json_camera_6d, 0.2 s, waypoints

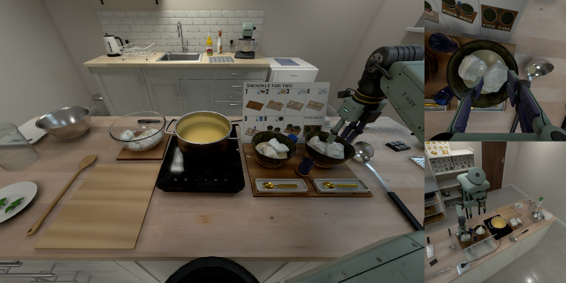R 442 -14 537, 10 69 72, 99 -15 1, 47. Base. Head 0 40. Camera 458, 0 -76 -64
{"arm": {"position": [0.442, -0.014, 0.537], "rotation": [-0.109, -0.707, 0.699, 0.989, -0.145, 0.008], "gripper": 0.047}, "base": [0.000, 0.000, 0.000], "head": [-0.001, 0.700]}

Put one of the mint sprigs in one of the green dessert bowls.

{"arm": {"position": [0.427, -0.017, 0.528], "rotation": [-0.109, -0.707, 0.698, 0.990, -0.144, 0.009], "gripper": 0.070}, "base": [0.000, 0.000, 0.000], "head": [-0.001, 0.700]}
